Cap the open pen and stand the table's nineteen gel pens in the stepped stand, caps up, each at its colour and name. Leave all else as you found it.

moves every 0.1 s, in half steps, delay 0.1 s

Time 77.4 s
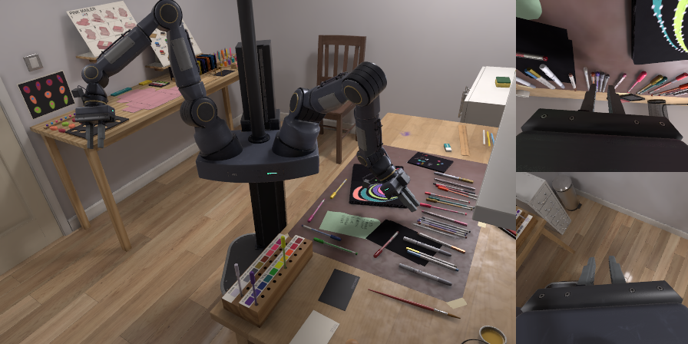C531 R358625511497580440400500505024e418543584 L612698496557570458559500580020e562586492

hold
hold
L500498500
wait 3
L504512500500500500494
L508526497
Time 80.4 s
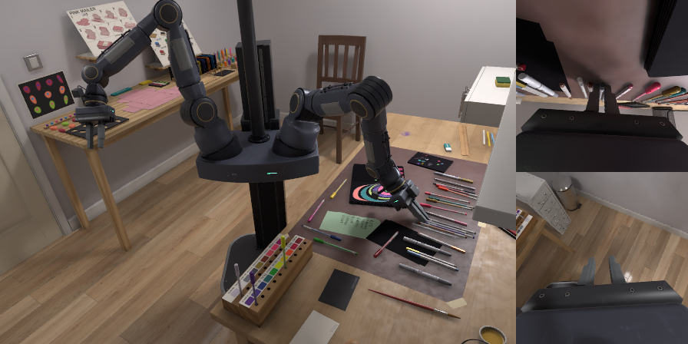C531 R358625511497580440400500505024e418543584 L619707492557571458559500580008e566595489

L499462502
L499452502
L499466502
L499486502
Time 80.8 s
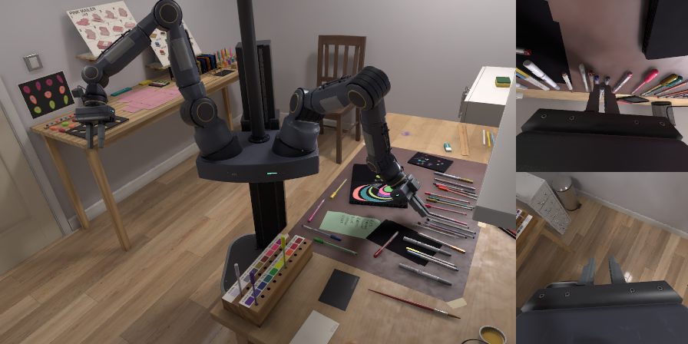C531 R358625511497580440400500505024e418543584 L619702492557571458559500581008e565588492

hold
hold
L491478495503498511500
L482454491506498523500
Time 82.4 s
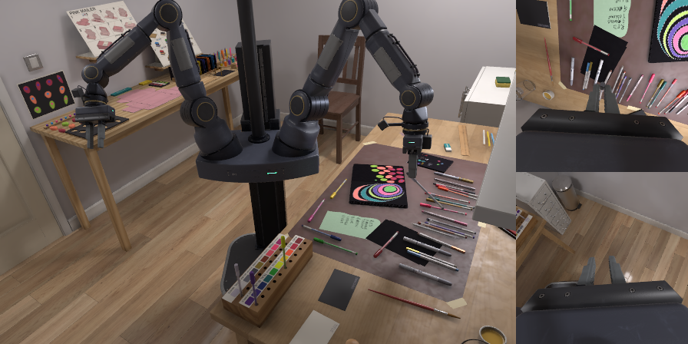C531 R358625511497580440400500505024e418542584 L598655481496598479544520587008e570550547

L430430466514496539500
L421434461514498539500
L413438455514498539500
L408448452515496537500
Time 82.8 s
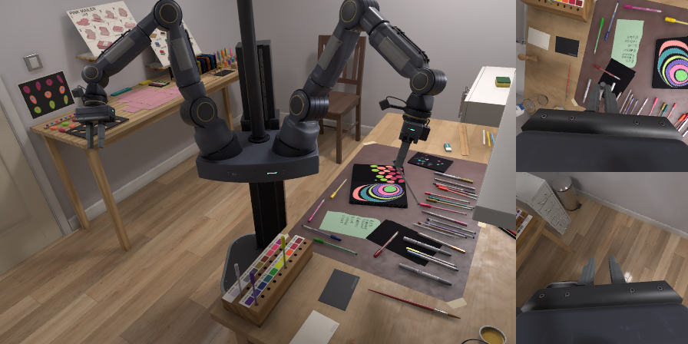C531 R358625511497580440400500505024e418542584 L583640473470595488536523590008e570550545

L402458450515496537500
L399468448513496536500
L398476445514496534500
L396482444513496531500
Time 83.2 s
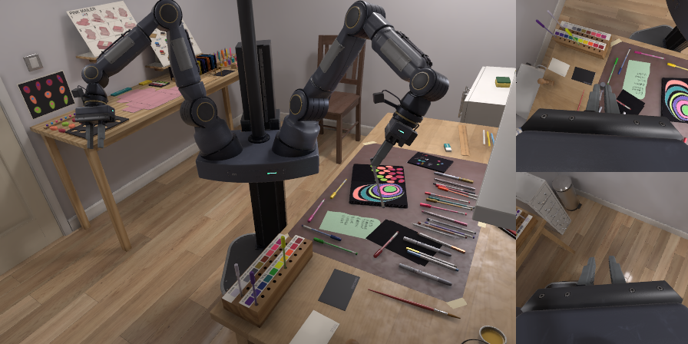C531 R358625511497580440400500505024e418542584 L562632462447584496528522594008e572554536

L396484444513496527500
L394486443511496526500
L397486442512496524500
L397486442512496524500
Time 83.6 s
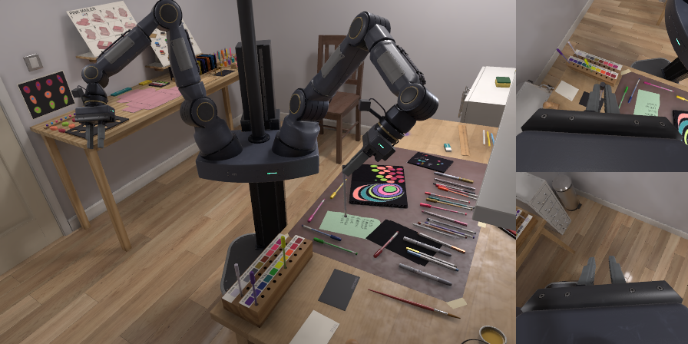C531 R358625511497580440400500505024e418542584 L540629449431572502521517596008e572560523

L400486446511496522500
L395490446511496522500
L399500448510494519500
L401520451511494517500
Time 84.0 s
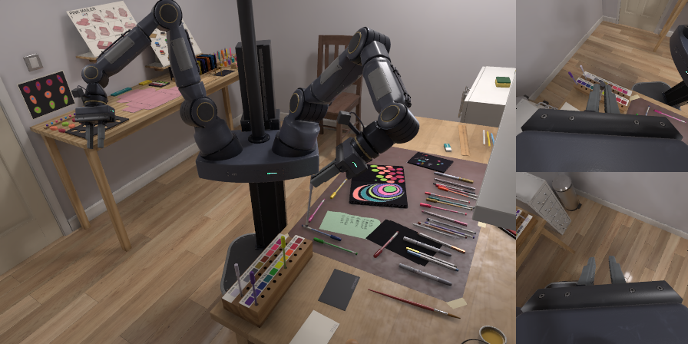C531 R358625511497580440400500505024e418542584 L518627437420560507517511598008e569568510

L407540461510494516500
L419564474510494516500
L431584485510492516500
L447596493509492514500
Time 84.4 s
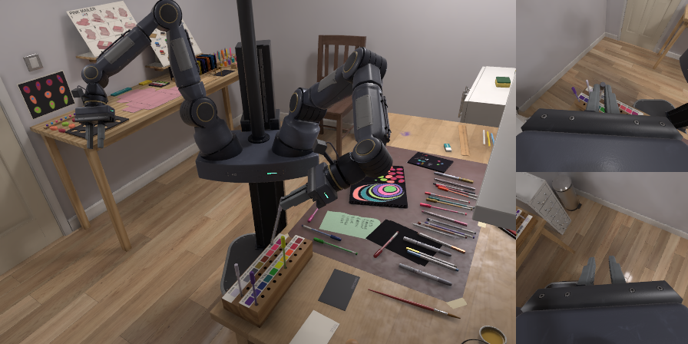C531 R358625511497580440400500505024e418542584 L500637429414550508512505599008e564578498

L457602500510494512500
L466598505505496507500
L472588506e488550471
L479562505
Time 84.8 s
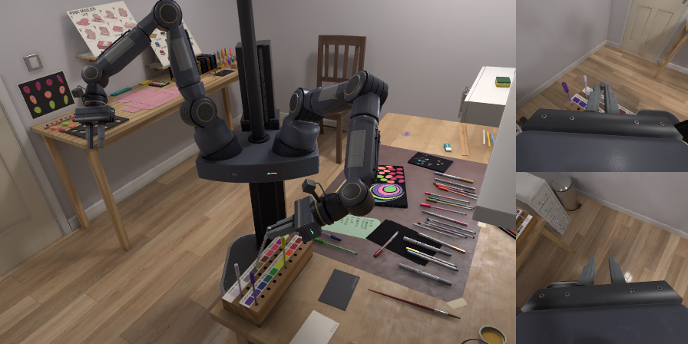C531 R358625511497580440400500505024e418542584 L491656429410543507508500600008e564591490

L485540503
L492524503
L496512503
hold
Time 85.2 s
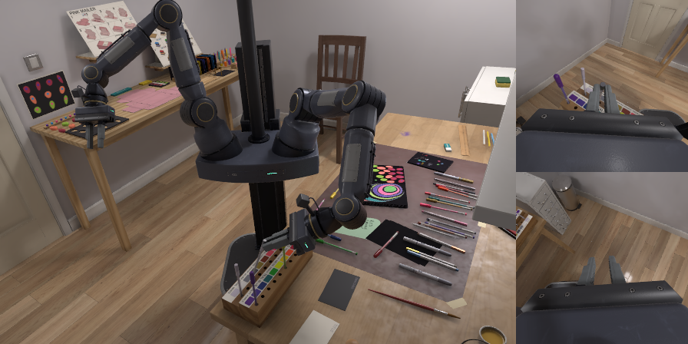C531 R358625511497580440400500505024e419543584 L488666429410543507508500600008e562597487

L501500503
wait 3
L506504501
L509510500501502503500
L512512499
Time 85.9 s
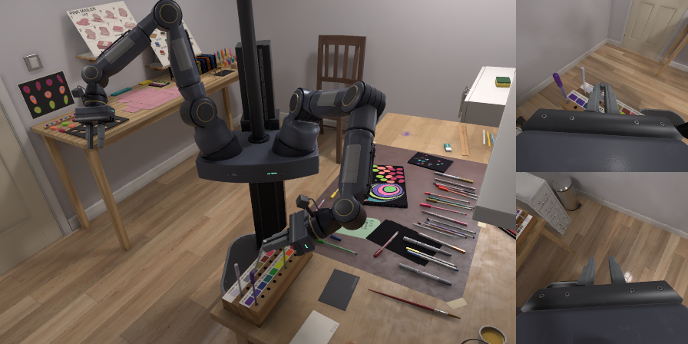C531 R358625511498580440400500505024e418543584 L488667429410543507508500600008e562597487

L509508500500500500500
L504504502499500497500
L496502503498500495500
L486502502498500486500
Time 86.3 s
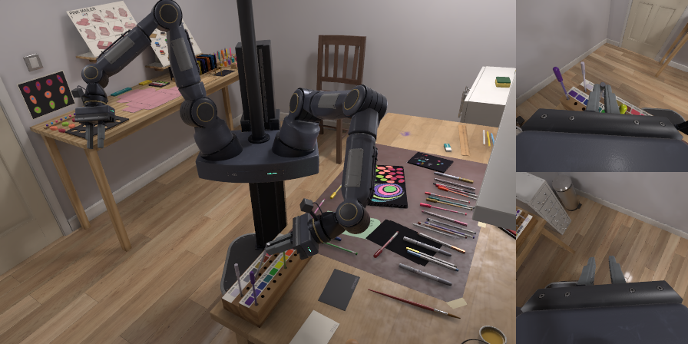C531 R358625511498580440400500505024e418543584 L489669429410543508509500600008e562599486

L478498504498500479500
L470500505499500472500
L466502505498500470500
L466508505496500469500
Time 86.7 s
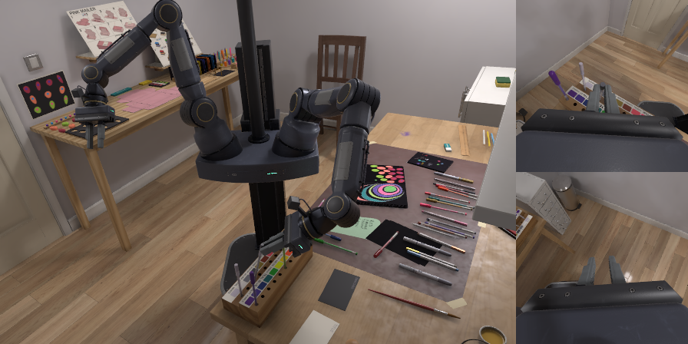C531 R358625511497580440400500505024e418543584 L485670429416554507509500600008e557594486

L470512505496500473500
L480518503498500481500
L489520503499500488500
L496516503
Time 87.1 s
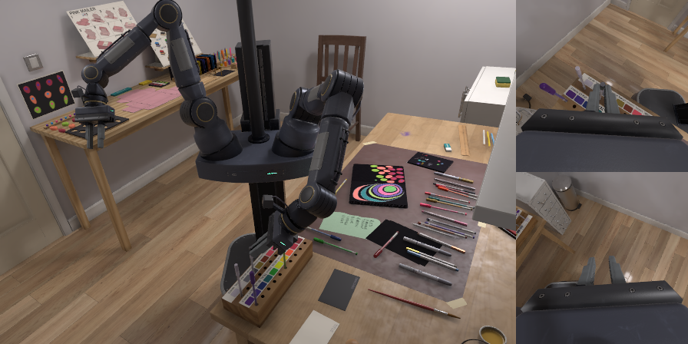C531 R358625511497580440400500505024e419543584 L479672430428569506509500600008e546588486

L499506502
hold
hold
L501500503500500500512
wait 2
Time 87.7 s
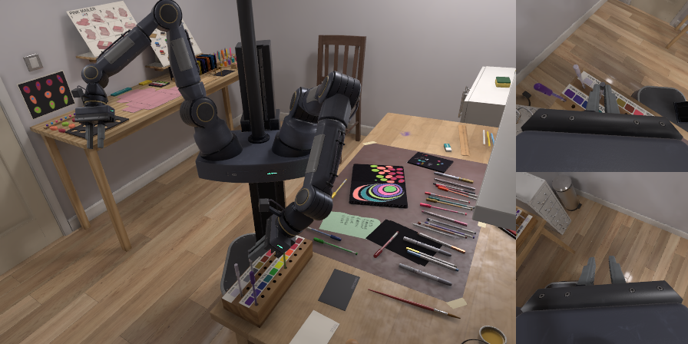C531 R358625511498580440400500505024e418543584 L478675430430571506509500600008e545588486

hold
hold
hold
L504492502
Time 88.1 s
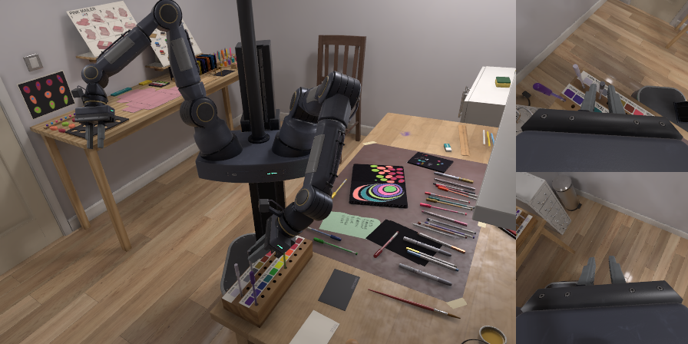C531 R358625511498580440400500505024e418543584 L478675430430571506509500600020e545589486

L515468501
L531440500
L550420503498502499500
L567416510497504496500
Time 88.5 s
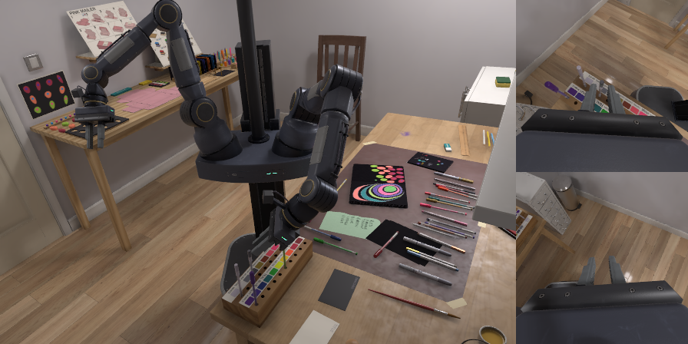C531 R358625511498580440400500505024e419543584 L481669430430571506509500600020e547585488

L586430522495506493500e532444546
L597456534491506491500e538448549
L605478545489506490500e543454552
L607494551489508490500e544462550
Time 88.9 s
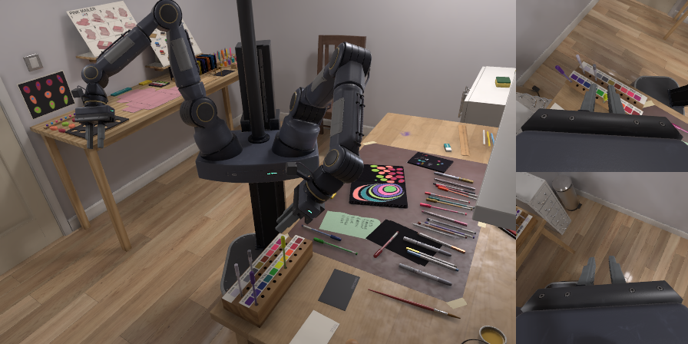C531 R358625511498580440400500505024e418543584 L498655434433574505512504599020e554573498

L609502554490508488500
L609502554489508486500
L608502553489508483500
L607500551489508483500
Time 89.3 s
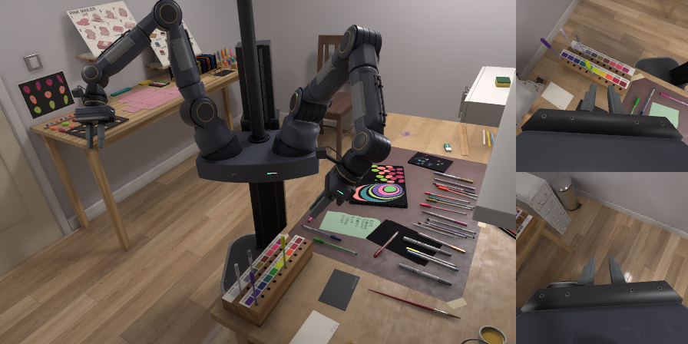C531 R358625511498580440400500505024e418542584 L521655445440580502518511598020e563565509

L610502552488506480500
L608502553489506478500
L609500554488506476500
L608500552489506474500
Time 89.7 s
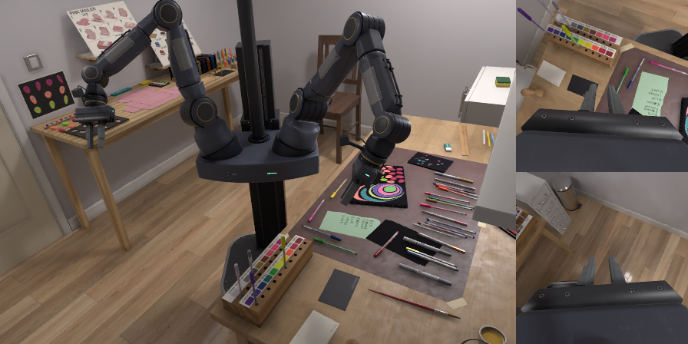C531 R358625511498580440400500505024e418542584 L546655457454588497525517595020e568559521

L612500553488506471500
L612502553487506469500
L609504554486506466500
L611508555485506463500
